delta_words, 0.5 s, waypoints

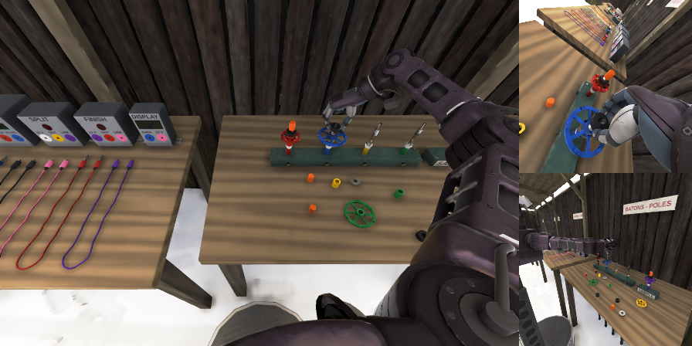R 224 403 495, 0 100 0, -97 0 25, 21, tips 12 20 104, 20 56 105, 5 53 105, -9 36 47, -18 35 42. Base. Camera 559, 0 79 62, 100 0 0

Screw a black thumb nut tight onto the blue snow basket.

R left 1 down 5 close 15t501513497i499493499m500495498r500500500l501499501 B500500500
